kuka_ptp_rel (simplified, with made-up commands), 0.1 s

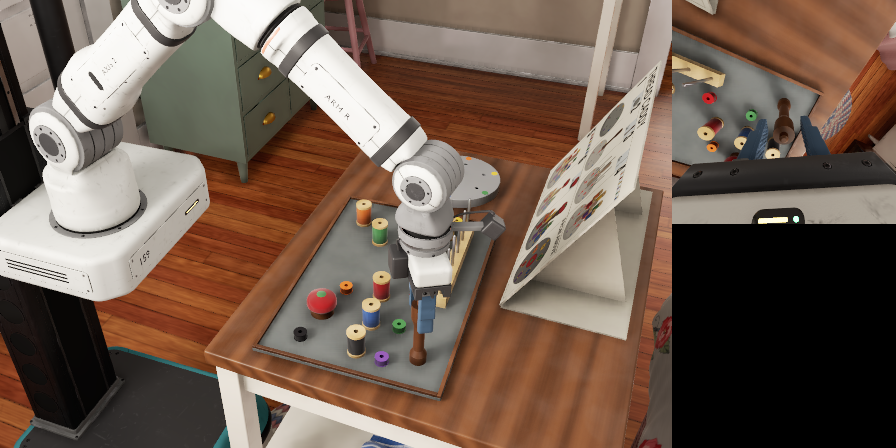R joints 8 41 87 0 53 -36, 659 -78 882, 0 0 -100, 48 -88 0, 42. Torso joints 451. Base. Camera 841 -811 1595, -31 74 -60, 93 36 -3

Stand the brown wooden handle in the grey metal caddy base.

GRIP(14.2)
